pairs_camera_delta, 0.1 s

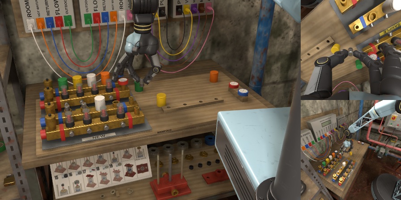R -31 -82 1187, -3 87 49, -96 -16 24, 12, tips 0 -19 175, 30 95 176, 0 16 177, -30 95 176. Camera 630, -2 -88 -48

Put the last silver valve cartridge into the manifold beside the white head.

position x=-49 y=+21 z=-38 rotation rx=-0.1 ry=+2.4 rz=+1.8 grip=-12 thumb thumb_x=+0 thumb_y=+8 thumb_z=-3 index index_x=+0 index_y=+0 index_z=+0 middle middle_x=+0 middle_y=-13 middle_z=-5 ring ring_x=+0 ring_y=+0 ring_z=+0
